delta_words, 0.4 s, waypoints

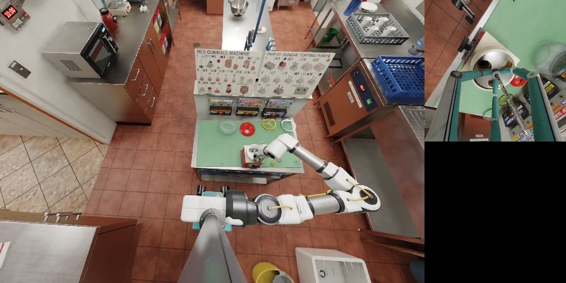R 304 948 334, -4 95 31, -12 -31 94, 19, tips 0 -15 199, 15 9 199, -13 8 199. Base. Camera 2027, -1 92 40, 100 1 0

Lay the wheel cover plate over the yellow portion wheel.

R left 1 tipaway 0 open 6t500496500i503502500m497501500 B500500500
